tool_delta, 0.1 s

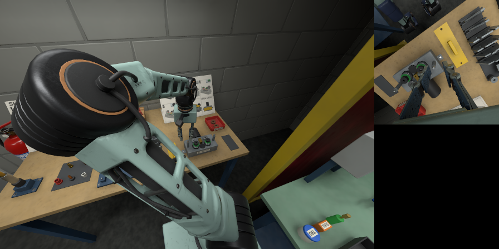R -7 482 434, 0 100 1, -100 0 1, 34. Base. Camera 1478, 0 67 74, 100 0 0

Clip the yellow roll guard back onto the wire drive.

R513545525499501479500 B500500500
